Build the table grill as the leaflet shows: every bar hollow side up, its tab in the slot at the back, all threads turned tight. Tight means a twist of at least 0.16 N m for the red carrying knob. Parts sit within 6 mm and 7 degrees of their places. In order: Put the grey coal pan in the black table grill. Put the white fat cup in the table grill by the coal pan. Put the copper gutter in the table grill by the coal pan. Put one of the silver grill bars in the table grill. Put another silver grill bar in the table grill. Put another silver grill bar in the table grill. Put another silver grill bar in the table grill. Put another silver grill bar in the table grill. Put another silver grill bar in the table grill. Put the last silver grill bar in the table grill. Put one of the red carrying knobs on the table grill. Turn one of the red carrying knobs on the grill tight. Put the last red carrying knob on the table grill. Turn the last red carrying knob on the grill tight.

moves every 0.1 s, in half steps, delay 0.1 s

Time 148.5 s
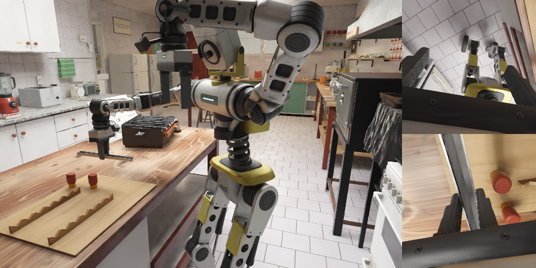C516 R397601523498600500472500404022e430551588 L484528420500600500451500587110e552486399

R520480628501496498500
R520480628502496501500
R520480628502496501500
R518478627500496500500
R519478626500496500500
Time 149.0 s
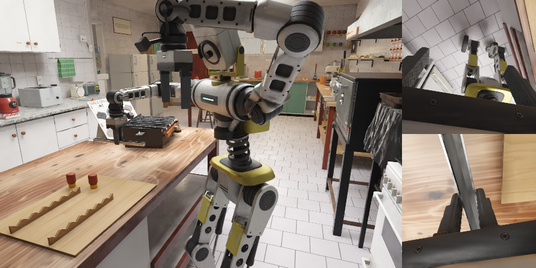C516 R403595562498600501476500403022e455534615 L484528420500600500451500587110e552486399

R519478626502496501500
R520478628502496501500e584454528
R520478628502496501500
R519480626501496503500
R519480626502494501500
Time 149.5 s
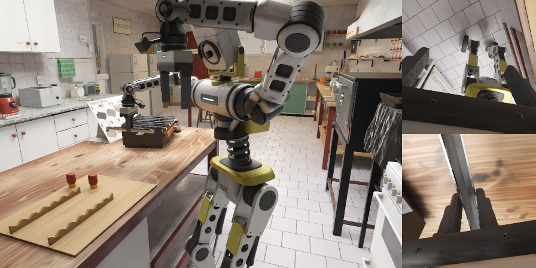C516 R408590593498600501480500402022e473523622 L484528420500600500451500587110e552486399

R518478627
R518478627500496500500e538494504
R519478626499496502500e529502505
R519480626502494501500e519502502
R521480626502494501500e504504502
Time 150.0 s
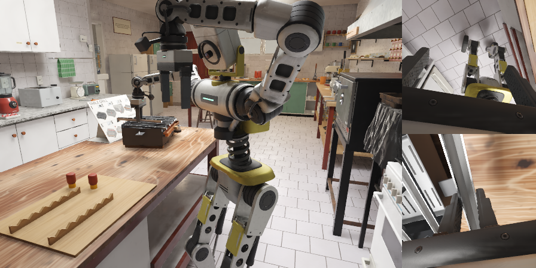C516 R412584627497600500484500401022e486519623 L484528420500600500451500587110e552486399

R520484624502496501500e493510501
R517504616502496501500
R515530602502496501500
R508556563
R501566522
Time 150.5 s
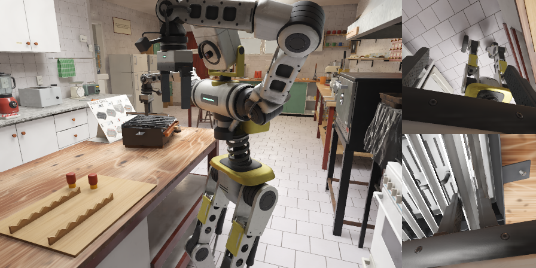C516 R418584659496600500488500401022e482522624 L484528420500600500451500587110e552486399

R497544501
R499516497
hold
hold
R491508500
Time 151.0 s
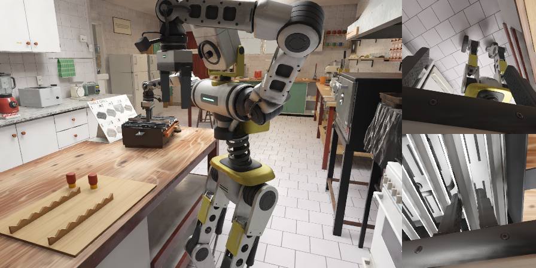C516 R418594662496600501488501401022e480525624 L484528420500600500451500587110e552486399

R484520501499500502500
R487526500
R495526502
R500524500
R500522500
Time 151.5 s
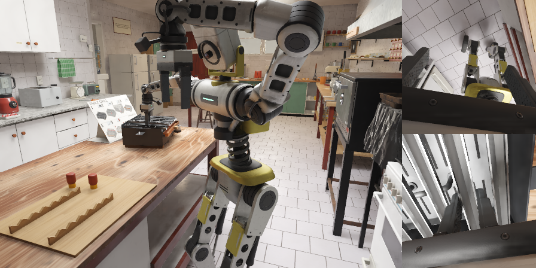C516 R416600663495600501488500401022e477528623 L484528420500600500451500587110e552486399

R500514500
hold
hold
R500500500499500502510
R500500500499500502508
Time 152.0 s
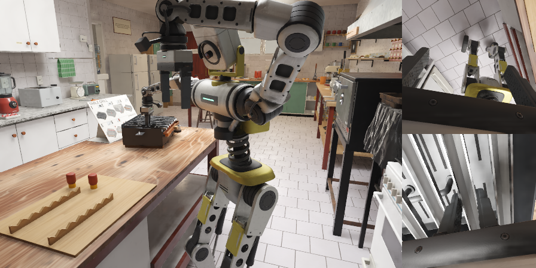C516 R416602663495600500488500401029e476529623 L484528420500600500451500587110e552486399

R500500500500500500500
hold
R500494500
R500464500
R499432493500496500500e519484502
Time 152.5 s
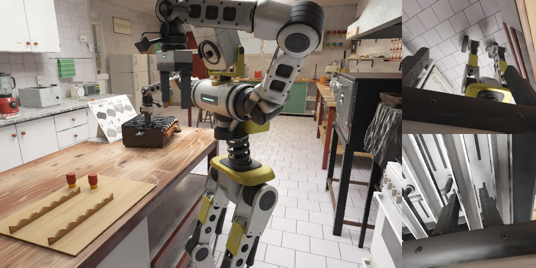C516 R415599662495600500488500401030e477528623 L484528420500600500451500587110e552486399

R494428460500478500500e529482505
R486444421500458500500
R479476393501442498500
R477502379499434497526
R477516373499432497500
